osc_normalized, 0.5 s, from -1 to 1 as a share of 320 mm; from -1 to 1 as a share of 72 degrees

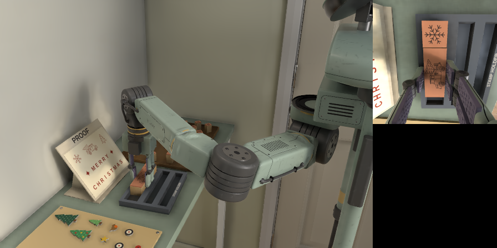R 668 173 41, 0 0 -100, -99 -17 0, 35. Base. Camera 170 936 633, 38 -82 -42, -91 -42 0

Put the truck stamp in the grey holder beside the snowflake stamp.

[0.000, 0.000, 0.000, 0.000, 0.000, 0.000, 0.16, 0.000, 0.000, 0.000]
